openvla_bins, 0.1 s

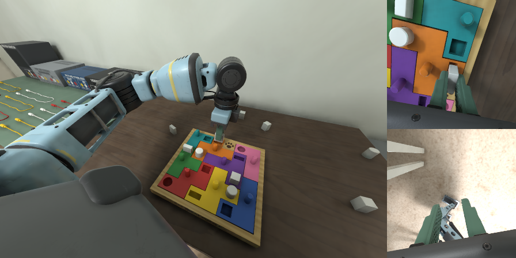R 395 462 -130, -1 75 66, -3 66 -75, 33. L 93 21 458, 0 76 65, 41 -59 69, 13. Base. Head 40 40. Camera 378, 0 -76 -65

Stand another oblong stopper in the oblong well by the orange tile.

128 128 128 128 128 128 76 128 129 129 128 128 128 0 128 128 128 128 128
